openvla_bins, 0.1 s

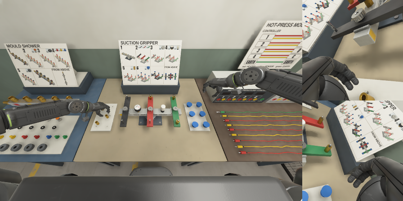R 327 -42 567, 0 61 79, -64 -61 47, 40, tips 13 13 105, 20 65 105, 5 66 105, -8 33 55, -18 32 50. L -307 87 670, 0 61 79, -71 56 -43, 28, tips 12 -19 105, 20 -60 105, 5 -59 105, -9 -34 55, -18 -33 50. Base. Head 0 52. Camera 646, 0 -61 -79

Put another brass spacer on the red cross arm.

128 128 128 128 128 128 127 128 128 128 128 128 128 128 128 128 128 128 128 128 128 128 128 130 131 128 128 128 88 128 128 128 128 128 128 128 128 128 128 128 128 128 128 128 128 128 128 128 128
